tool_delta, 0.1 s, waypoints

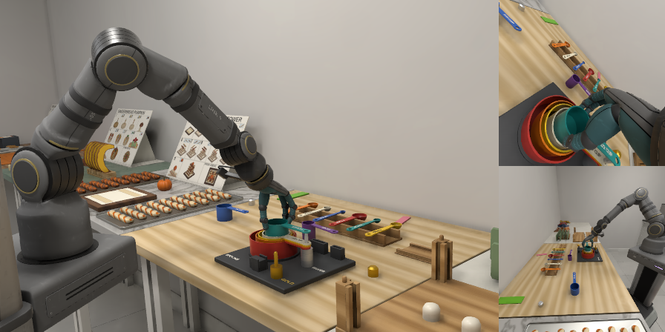R 41 352 1133, -1 100 0, 79 0 62, 49, tips 12 8 105, 18 70 106, 3 70 105. Base. Camera 444, -1 19 98, 100 6 0

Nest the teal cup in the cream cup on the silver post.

R499500505500499499485t501513499i500492499m500496499 B500501500
